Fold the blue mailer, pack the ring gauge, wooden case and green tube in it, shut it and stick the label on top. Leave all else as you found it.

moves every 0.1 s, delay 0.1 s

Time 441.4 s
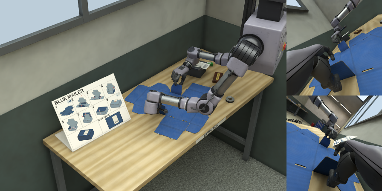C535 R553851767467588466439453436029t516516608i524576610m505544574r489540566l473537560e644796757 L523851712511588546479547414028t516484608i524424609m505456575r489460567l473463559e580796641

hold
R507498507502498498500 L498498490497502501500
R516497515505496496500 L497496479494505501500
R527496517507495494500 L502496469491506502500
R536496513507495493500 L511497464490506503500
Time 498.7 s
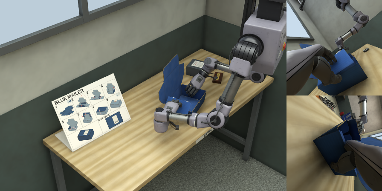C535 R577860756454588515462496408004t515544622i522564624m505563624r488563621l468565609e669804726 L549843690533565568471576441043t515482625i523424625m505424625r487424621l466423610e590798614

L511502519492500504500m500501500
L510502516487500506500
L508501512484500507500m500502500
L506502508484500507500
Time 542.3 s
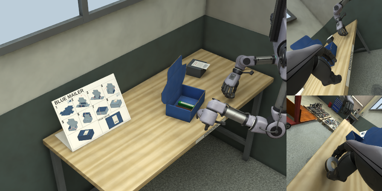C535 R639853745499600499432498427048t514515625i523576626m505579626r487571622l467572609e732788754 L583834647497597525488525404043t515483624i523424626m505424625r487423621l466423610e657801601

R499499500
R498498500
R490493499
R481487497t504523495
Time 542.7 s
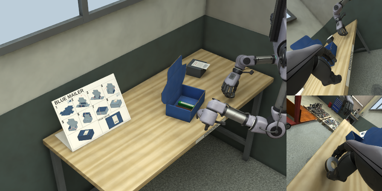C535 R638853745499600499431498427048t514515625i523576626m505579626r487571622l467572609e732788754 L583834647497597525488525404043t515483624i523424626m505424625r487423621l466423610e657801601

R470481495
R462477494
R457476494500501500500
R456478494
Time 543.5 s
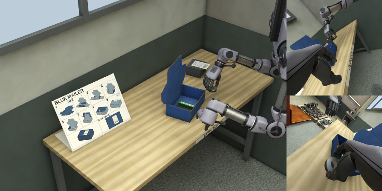C535 R603837741498600498429497430048t516515624i523576626m505578626r487571622l467572609e695803740 L583834647497597525488524404043t515483624i523424626m505424625r487423621l466423610e657801602

R453496495499506502500
R454498496497509503500t501523495
R453499497496511505500
R458502498496512506500
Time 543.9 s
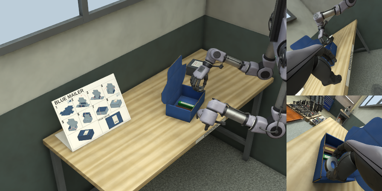C535 R584837739495600495423493437048t515515624i523576626m505578626r487571622l467572609e681804735 L583834647497597525488524404043t515483624i523424626m505424625r487423621l466423610e657801602

R474515498498508504500
R490531499501503501500
R500542500502501499500
R501545500502500498500
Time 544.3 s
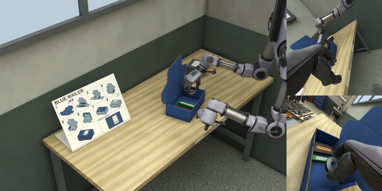C535 R574846739491599494418489444048t515515624i523576626m505578626r487571622l467572609e673803732 L583834647497597525488525404043t515483624i523424626m505424625r487423621l466423610e657801601

R501535500
R500522500501500499500
R500514501
R500508501
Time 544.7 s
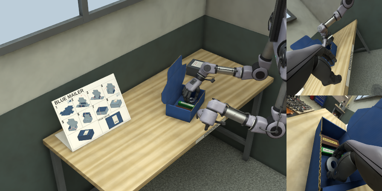C535 R575860739494600495417492444048t515515624i523576626m505578626r487571622l467572609e671803732 L583834647497597525488525404043t515483624i523424626m505424625r487423621l466423610e657801601

R500503500501500500500
hold
hold
hold
R501501500t503518497i499490498m500493498 L500503508499501499500t500499500i500502500m500501500r500501500
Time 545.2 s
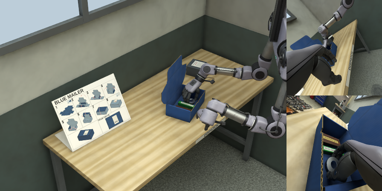C535 R575861739494600496417493444048t515515624i523576626m505578626r487571622l467572609e672803732 L583834647497597525488525404043t515483624i523424626m505424625r487423621l466423610e657801601

R501500500t501506500i500497500m500498500 L500507516497502499500t500495500i499505500m500505500r500505500l501503500
R501498502t500499500i500501500m500501500 L499509520497503498500i499505500l501507500
R501495501r500501500l500501500 L499508518497503498500t500496500i499505500m500505500r500504500l502508500
R500483502i500501500m500501500r500502500l500502500 L499504511t500496500i500505500m500505500r500504500l501503500
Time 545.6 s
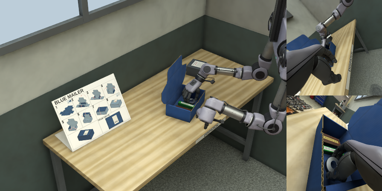C535 R575861739494600496417493444051t515513624i523577626m505579626r487571622l467572609e672803732 L583837654500598522485522404035t515478624i523429626m505429625r487428621l467428610e655803614

R501470502t500499500i500501500m500501500 Lr500504500l500502500
R501458501t500497500i500504500m500503500r500504500l499504500 Lt500499500i500501500m500499500
R500450500t500495500i501507500m500506500r499510500l498508500 Lt500494499i500504499m500501500
R499447500499500500500t500493500i501509500m500509500r499513500l497514500 Lt500499500i500501500
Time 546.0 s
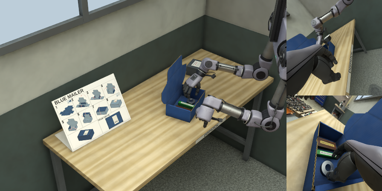C535 R575849740494600496417493444053t515512624i523578626m505581626r487573622l466574609e673803732 L583838655500598521485521403028t515476624i522432626m505432625r487432621l467431610e655803616

R499446499m500506500r499512500 Lt500498500i500501500m500501500
R498445495496499499500t500497500 Lt500501500i500498500
R496446491493498499500m500500499
R494448488490497499500 Li500499500
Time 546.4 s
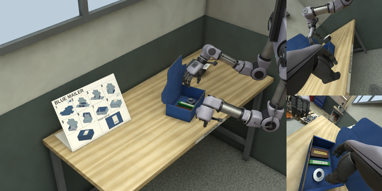C535 R575822738494600492418491444067t515506624i524587626m505588626r486588622l463588609e667802733 L583838655500598521485521403025t515473624i522433625m505432625r487432621l467431610e655803616

R494451485487496499500
R493453481484495499500
R491456479483494498500
R491461477482493498500
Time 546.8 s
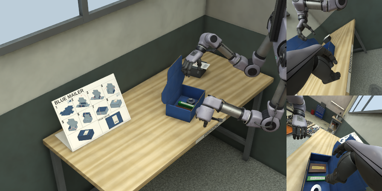C535 R572802730496596473421480442067t515505624i524587626m505588625r486588622l463588609e658798740 L583838655500598521485521403026t515474624i522433625m505432625r487432621l467431610e655803616

R491465477482493498500 L500500500
R491470478482492498500
R490473477482492498500
R490477477482492498500
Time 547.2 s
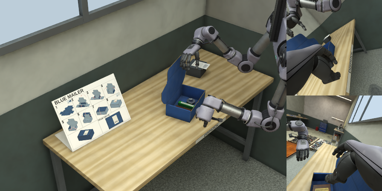C535 R568787720503586449427467440067t515505624i524587626m505588625r486588622l463588609e650794744 L583838655500598521485521403026t515474624i522433625m505432625r487432621l467431610e655803616

R491479477483491498500
R491480478483491498500
R491481477484490498500
R491483477484490498500
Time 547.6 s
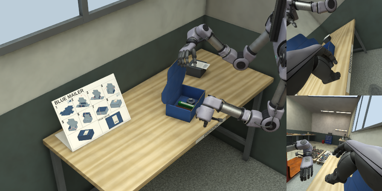C535 R564777709513571430434454440067t515505624i524587626m505588625r486588622l463588609e642790743 L583838656500598521485521403026t515474624i522433625m505432625r487432621l467431610e655803616

R491485478485490498500
R492489481487492498500
R494492486491494499500
R497496492495496499500
